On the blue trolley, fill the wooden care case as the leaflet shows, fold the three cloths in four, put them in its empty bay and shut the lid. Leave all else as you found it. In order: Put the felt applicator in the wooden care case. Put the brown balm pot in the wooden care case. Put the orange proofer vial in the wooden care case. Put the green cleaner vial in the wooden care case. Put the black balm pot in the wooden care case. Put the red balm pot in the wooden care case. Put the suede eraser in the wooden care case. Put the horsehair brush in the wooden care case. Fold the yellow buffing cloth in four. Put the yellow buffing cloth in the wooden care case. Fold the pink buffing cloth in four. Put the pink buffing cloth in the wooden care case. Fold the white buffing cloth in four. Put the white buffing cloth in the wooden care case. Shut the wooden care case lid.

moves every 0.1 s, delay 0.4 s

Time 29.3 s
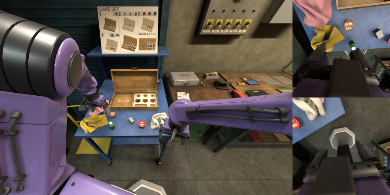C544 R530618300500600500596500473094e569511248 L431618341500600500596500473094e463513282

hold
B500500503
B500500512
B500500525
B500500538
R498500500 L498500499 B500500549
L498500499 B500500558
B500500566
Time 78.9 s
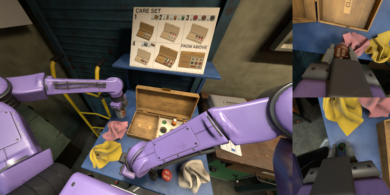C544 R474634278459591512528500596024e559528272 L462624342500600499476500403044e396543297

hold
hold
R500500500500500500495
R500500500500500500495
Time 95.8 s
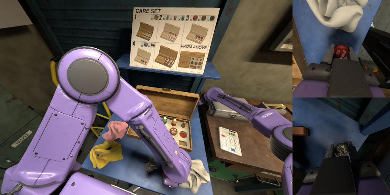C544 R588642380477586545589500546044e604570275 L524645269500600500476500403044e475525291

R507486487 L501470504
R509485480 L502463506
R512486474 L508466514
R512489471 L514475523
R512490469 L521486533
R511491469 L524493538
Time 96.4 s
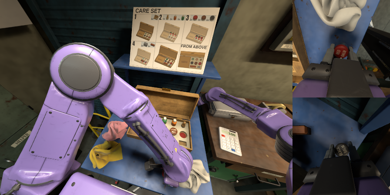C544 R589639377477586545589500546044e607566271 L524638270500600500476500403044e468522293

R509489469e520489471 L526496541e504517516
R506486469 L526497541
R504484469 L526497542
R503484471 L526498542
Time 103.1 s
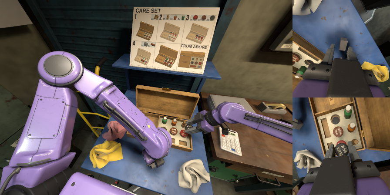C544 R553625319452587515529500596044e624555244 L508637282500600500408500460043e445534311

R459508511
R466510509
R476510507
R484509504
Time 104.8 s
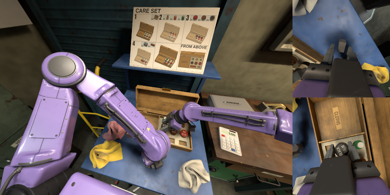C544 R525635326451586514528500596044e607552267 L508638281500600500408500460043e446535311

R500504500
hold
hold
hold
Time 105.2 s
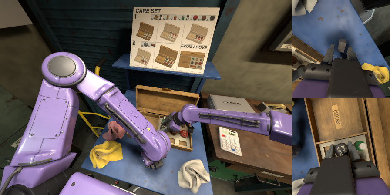C544 R524638326451586514528500596044e607554268 L508638281500600500408500460043e446535311

hold
R500501500
R500503500
R500504500
R500505500500500500510
R500503500500500500508
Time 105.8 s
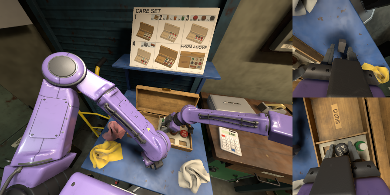C544 R524639326451586514528500596044e607555268 L508638281500600500408500460043e446535311

hold
hold
R500500500
hold
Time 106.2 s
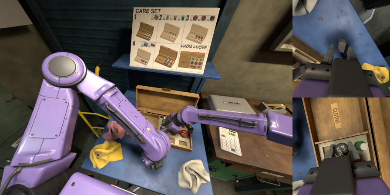C544 R524641326452586514528500596052e607555269 L508638281500600500408500460043e446535311

hold
R502496500 L500502500
R503491499 L500504500500500500497e500505503
R505483498 L500507500
R507478498 L500509499
R510475498 L499511499
R514476497 L499512499
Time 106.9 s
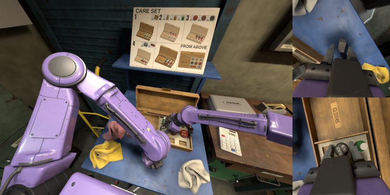C544 R525640326451586514528500596052e607555268 L508639281500600500408500460039e446535311

R524479496500500501500 L500510499
R534483495501501502503 L500508500500500500493
R543487494501501503500
R547489493501502503500e530514463 L500502500500500500493
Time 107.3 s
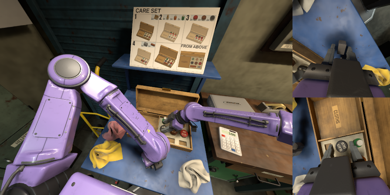C544 R528632326451586514528500596052e610552264 L508642281500600500408500460040e448537312

R548489493501502504500 L500500500500500500493
R548490494 L500500500500500500493
R548490495501501503500 L500500500500500500493
R548491497501501504500
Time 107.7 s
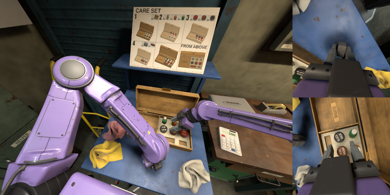C544 R541627324449585516529499596055e619553253 L508644281500600500408500460028e449538313

R547494504501502505503
R546497512501503505500 L500500500500500500493
R545500519502504505500 L500500500500500500504
R542502521502504505500
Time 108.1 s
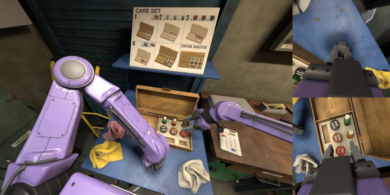C544 R557623322446582518531499595055e627558241 L508644281500600500408500460023e449538313

R530502515
R516501508501501502500
hold
hold
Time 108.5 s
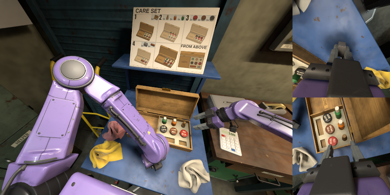C544 R572623327442578522535499594058e629562236 L508644281500600500408500460023e449538313

hold
hold
hold
R506500503500501501500 L500492500500498500500
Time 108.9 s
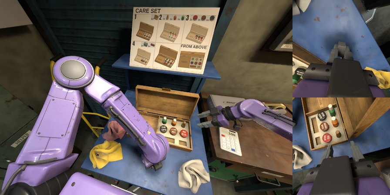C544 R576623329441577523535499594058e629563237 L508644281500600500408500460023e449538313

R512500507501501502500 L501483500500496500500
R522501512501502503500 L503471501500492500500
R530501516502503504503 L506464503500489500500e484483490
R535502519502503505500 L513467507500486500500
R536502520502503505500 L520475511500483500500
R531502517502503505500 L527485515500481500500
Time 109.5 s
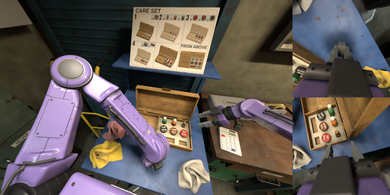C544 R579623330440576524536499593058e629564237 L508641281500600500409500457023e447535311

R524501514 L532492517500479500500
R514501508501502502500 L535496518500479500500
L535497519500479500500
L535497519500479499500
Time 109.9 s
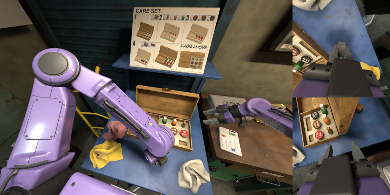C544 R590624336436572527539500592061e629566240 L512630284500600500418500443023e447531308

R500500500 L535497519500478499500e526504496
L536498519500478499500e526505496
L536498519501479500500e527507496
L537500520501480500500e529509495
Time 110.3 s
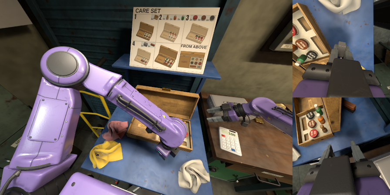C544 R595624339435570529541500591061e628567241 L524629290499600500434499425023e455530306

L537503521501481500500
L537506522500483499500
L534509522500486499500
L526511517500491499500
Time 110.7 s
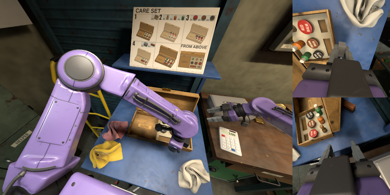C544 R595624339435570529541500591061e628567241 L536628296499600500455500411023e465533305

L517511511500495499500
L508507506
hold
hold
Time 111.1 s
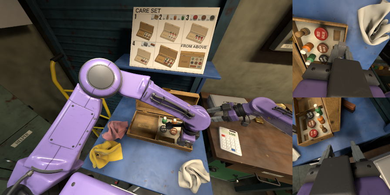C544 R595624339435570530541500591061e628567241 L548630303499600500473500404023e474538304

L500500500
hold
hold
L500503500
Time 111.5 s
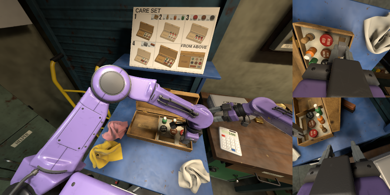C544 R595624339435570529541500591061e628567241 L551632305500600500476500403023e476540304

L501506499
L501510499
L502513499
L501514499
L501513500
L500511500
L500508500
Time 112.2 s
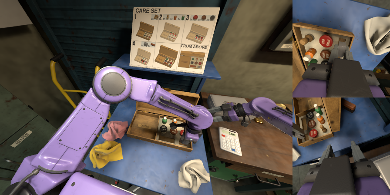C544 R595624339435570529541500591061e628567241 L552635305500600500476500403023e477541304

L500506500
L500504500
hold
hold
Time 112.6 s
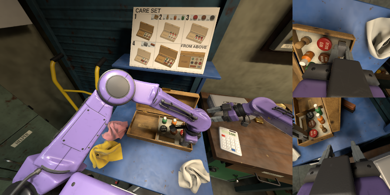C544 R595624339435570529541500591061e628567241 L552639305500600500476500403023e479543304

hold
L499502499
L499504499
L500505500
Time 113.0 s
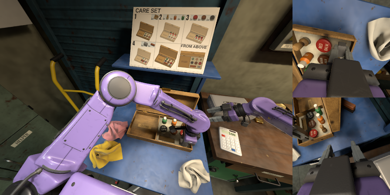C544 R595624339435570529541500591061e628567241 L552640305500600500476500403023e479543304

L500505500500500500510
L500503500501500500505
hold
hold
L500500500500500500500
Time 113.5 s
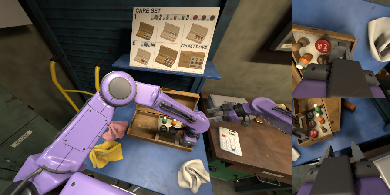C544 R595624339435570529541500591061e628567241 L552642305500600500476500403023e480544304

hold
hold
hold
L500494500
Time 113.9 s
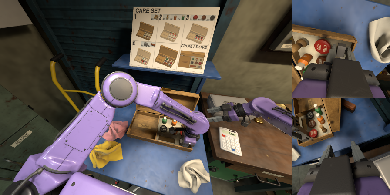C544 R595624339435570529541500591061e628567241 L552642305500600501476501403028e480544304

L500489500
L500480500e493492501
L498475500500500500504
L493473501499500499500
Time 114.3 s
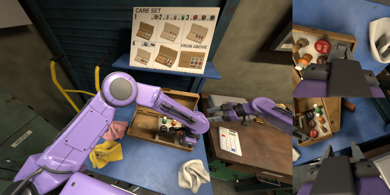C544 R595624339435570529541500591061e628567241 L552642305500600500476500403028e480544304

L486475503499500497512
L474480506499500495500
L464485509498500493509
L456488510498500492500e442486513
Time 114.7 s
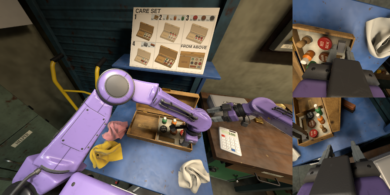C544 R595624339435570529541500591061e628567241 L551635305500600500476500403032e477541304

L453490510497500491507
L452492510497501491500
L452495510497501492506
L452497510498500492500
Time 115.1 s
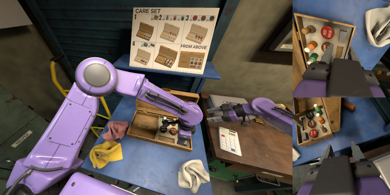C544 R595624339435570529541500591061e628567241 L541629308508600499476500403050e463535307

L452498510498500493507
L452498510498500493500e435510498
L452498511498500493507
L452498511498500493500
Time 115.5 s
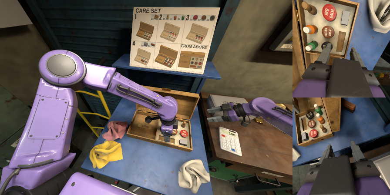C544 R595624339435570529541500591061e628567241 L525627311518598496476500403063e441533310

L453498511498500493503
L460498508498500494500
L469499506498500496500
L482500504499500498500
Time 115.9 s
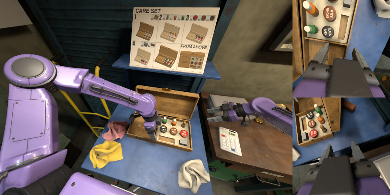C544 R595624339435570529541500591061e628567241 L509626315527596494476500403077e419537308

hold
hold
hold
hold
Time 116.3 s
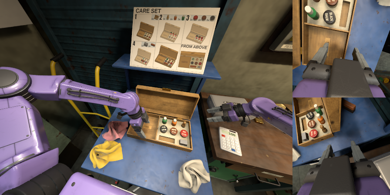C544 R595624339435570529541500591061e629567241 L498625317533594492476500403080e404543303

hold
R501499499 B500500501
R503500498 L502500500500501500500 B500500504
R505500496500501500500 L503500500 B500500509
R505500495 L504500500500502500500 B500500514
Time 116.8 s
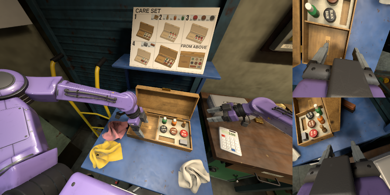C544 R595624339435570529541500591061e628567241 L497626318533594492476500403080e403543303

R506500494500502500500 L505500500 B500500517
R509499492500503500500 L508500500500502500500 B500500519
R512499490500503500500 L511500499500503500500e509501507 B500500521
R515499487500504500500 L513499499500504500500 B500500521
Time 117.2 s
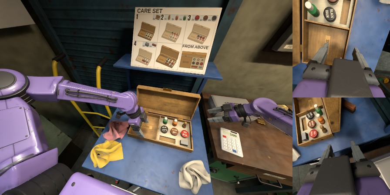C544 R596624338436570530542500591061e629567240 L498626318533594491475500403080e404543304

R516500486500504500500 L514499499500504500500 B500500519
R517500484500504500500 L514500499500504500500 B500500516
R517500484500504500500 L515500498500504500500 B500500513
R515500485500503500500 L514500499500504500500 B500500509
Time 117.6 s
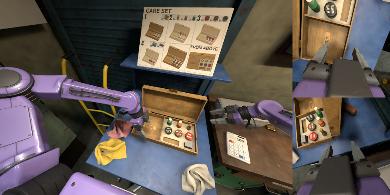C544 R600624335437570532545500589061e630567235 L501626317532594490471500404080e407543306

R513501487500503500500 L512499499
R511500489500503500500 L509500499500503499500
R509500491 L508500499
R506499494
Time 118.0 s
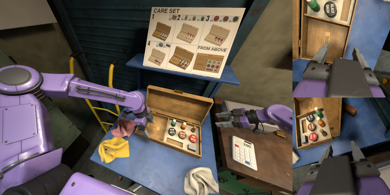C544 R605624330438570535549499587061e632568228 L506625317532594489467500406080e412542308

R504500496 L503500499500501500500
hold
L501500500
R500500500
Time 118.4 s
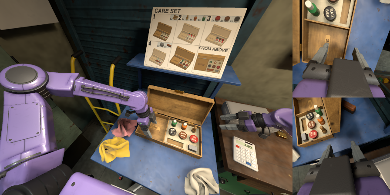C544 R608624326439570537551499586061e632569224 L509625317532594488464500407080e415542309

hold
hold
R501500507
R502500516501499501500
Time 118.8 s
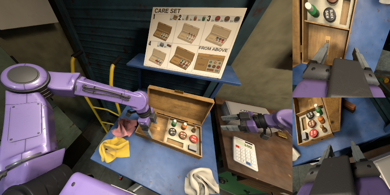C544 R609624326439570537551499586061e632569224 L509625317532594488464500407080e415542310

R503501528501499502500
R504501538501499503500
R505501544501499503500
R504502545502498504500
R498504543502498504500
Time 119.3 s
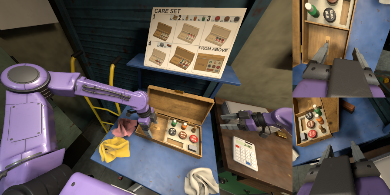C544 R610624330438569537551499586061e632568229 L509625317532594488464500407080e415542310

R490507539503498504503
R480511535503498503500
R473514531503497503500
R468516528502497504500
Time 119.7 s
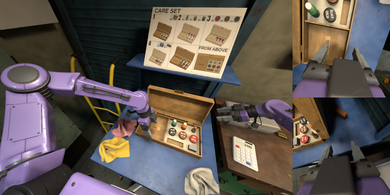C544 R611625345434566536549501587061e627569245 L509626317532594488464500407080e415542309

R466517527502497504500
R466517525502497504500
R466517525502496504500
R467517522502496504500
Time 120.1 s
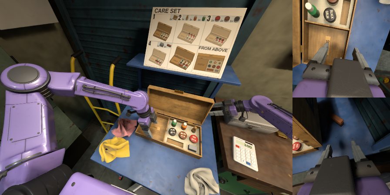C544 R603629356430563535545500589064e620574258 L509625317532594488464500407080e415542310

R468514518
R468510513501498502500
R470508511501498501500
R474508510501498501500
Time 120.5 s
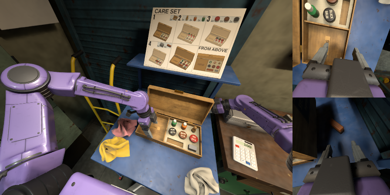C544 R592634364427559534542500591064e613579267 L509626317532594488464500407080e415542309

R480507509
R488505505
R495502502
hold
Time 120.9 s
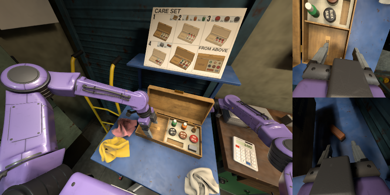C544 R582638369425557533540500592064e608582272 L509625317532594488464500407080e415542310

hold
hold
R497501501
R494501502
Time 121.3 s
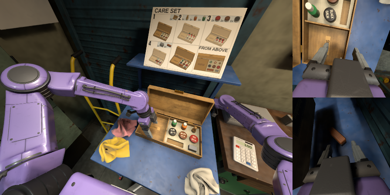C544 R579639370425557533540500592064e606583273 L509625317532594488464500407080e415542310

R489502503
R486503505
R483503506
R483503507
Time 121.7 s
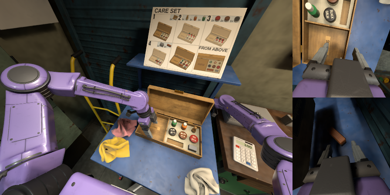C544 R578639370424557533540500592064e606583273 L509626317532594487464500407080e415542310

R482502507
R483502507
R485501506
R489501504
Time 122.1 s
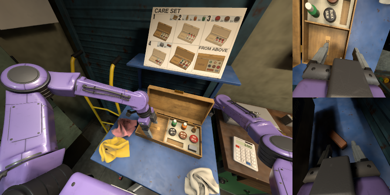C544 R573640372424557533539500592064e604583275 L509626317532594487464500407080e415542310

R494500502
hold
R499499500
R499499500500500500460
